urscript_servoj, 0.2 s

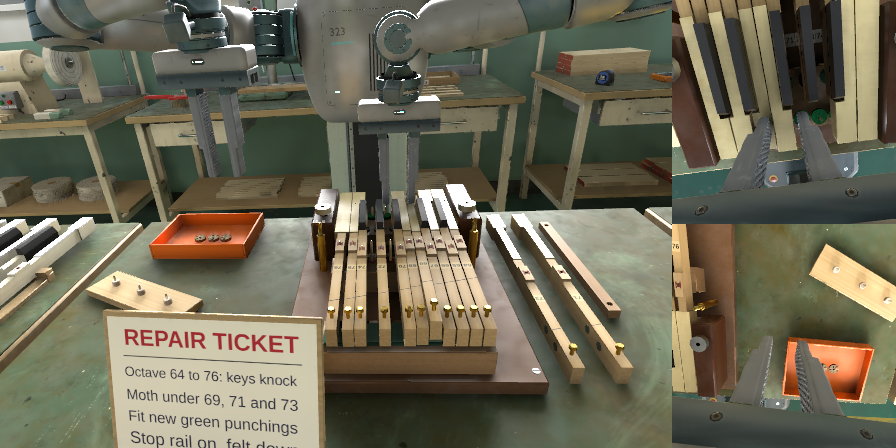R joints 102 42 -89 106 -79 96 -109, 581 -212 169, 0 0 -100, -10 -99 0, 28. L joints 100 24 -100 120 -85 80 -86, 478 52 68, 0 0 -100, -1 -100 0, 32. Torso joints 640. Camera 1178 0 372, -89 -8 -45, -6 100 -7
servoj([1.7852, 0.7289, -1.5617, 1.8493, -1.3810, 1.6670, -1.9105]) # right
rq_move(200) # right
servoj([1.7472, 0.4241, -1.7476, 2.1023, -1.4901, 1.4000, -1.4968]) # left
rq_move(192) # left
set_torso([0.640])

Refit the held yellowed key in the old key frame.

servoj([1.7466, 0.4249, -1.7479, 2.1004, -1.4894, 1.4007, -1.4996]) # left
rq_move(182) # left
